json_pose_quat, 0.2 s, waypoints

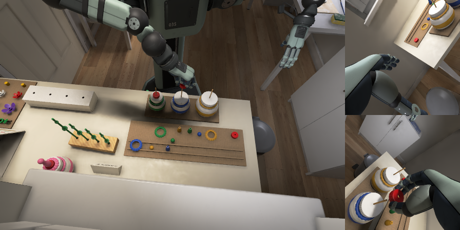R 428 -69 943, 1 2 -100, 43 90 2, 22, tips 12 20 105, 20 55 105, 5 55 105, -9 36 47. L 398 353 961, 0 0 -100, -86 51 0, 81, tips 12 21 97, 18 -100 98, 4 -100 99, -10 -101 95. Base. Camera 817 -226 1478, -45 14 -88, 25 97 2
{"right": {"position": [0.428, -0.069, 0.943], "rotation": [0.002, 0.222, 0.975, 0.011], "gripper": 0.022, "thumb": [0.012, 0.020, 0.105], "index": [0.020, 0.055, 0.105], "middle": [0.005, 0.055, 0.105], "ring": [-0.009, 0.036, 0.047]}, "left": {"position": [0.398, 0.353, 0.961], "rotation": [0.002, -0.496, 0.868, 0.001], "gripper": 0.081, "thumb": [0.012, 0.021, 0.097], "index": [0.018, -0.100, 0.098], "middle": [0.004, -0.100, 0.099], "ring": [-0.010, -0.101, 0.095]}, "base": [0.000, 0.000, 0.000]}

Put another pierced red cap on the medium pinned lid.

{"right": {"position": [0.425, -0.071, 0.943], "rotation": [0.001, 0.222, 0.975, 0.010], "gripper": 0.007, "thumb": [0.013, 0.035, 0.101], "index": [0.019, 0.047, 0.103], "middle": [0.005, 0.049, 0.103], "ring": [-0.008, 0.036, 0.047]}, "left": {"thumb": [0.013, 0.022, 0.097], "ring": [-0.010, -0.101, 0.096]}}
